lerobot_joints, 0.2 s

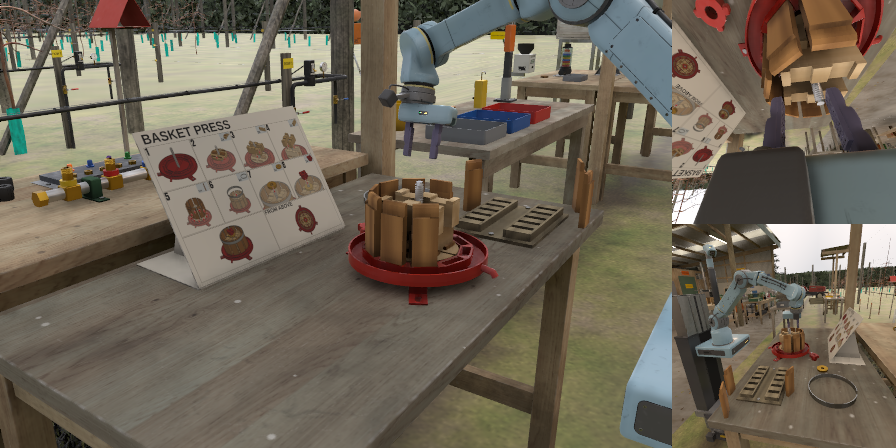R joints 18 43 7 70 -15 86 43, 656 -98 1012, -3 26 -96, -99 -11 0, 42. Torso joints 506. Base. Camera 93 908 1256, 56 -76 -32, -81 -59 -1
{"j1.pos": 17.7, "j2.pos": 43.4, "j3.pos": 7.3, "j4.pos": 69.5, "j5.pos": -15.2, "j6.pos": 86.1, "j7.pos": 42.8, "grip.pos": 58, "t1.pos": 505.8, "forward.pos": 0.0, "left.pos": 0.0, "turn_left.pos": 0.0}

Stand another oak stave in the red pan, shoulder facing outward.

{"j1.pos": 20.9, "j2.pos": 43.4, "j3.pos": 3.7, "j4.pos": 69.5, "j5.pos": -8.8, "j6.pos": 83.1, "j7.pos": 52.6, "grip.pos": 81, "t1.pos": 506.3, "forward.pos": 0.0, "left.pos": 0.1, "turn_left.pos": 0.0}
